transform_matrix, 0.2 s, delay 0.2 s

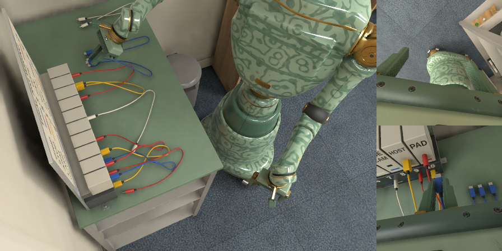R 395 -570 992, 56 -43 -70, -61 -79 0, 15. L 431 198 790, 0 0 -100, 0 -100 0, 110. Base. Camera 934 40 2041, -42 -16 -89, -50 87 8
right matrix: 0.556 -0.610 0.565 0.395 -0.429 -0.792 -0.435 -0.570 0.712 -0.001 -0.702 0.992; gripper: 0.015
left matrix: 1.000 0.000 -0.001 0.431 0.000 -1.000 0.001 0.198 -0.001 -0.001 -1.000 0.790; gripper: 0.110
base: 0.000 0.000 0.000

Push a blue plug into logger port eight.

right matrix: 0.566 -0.595 0.571 0.455 -0.417 -0.804 -0.425 -0.528 0.712 0.002 -0.702 0.998; gripper: 0.000
left matrix: 1.000 0.000 -0.001 0.431 0.000 -1.000 0.000 0.198 -0.001 0.000 -1.000 0.789
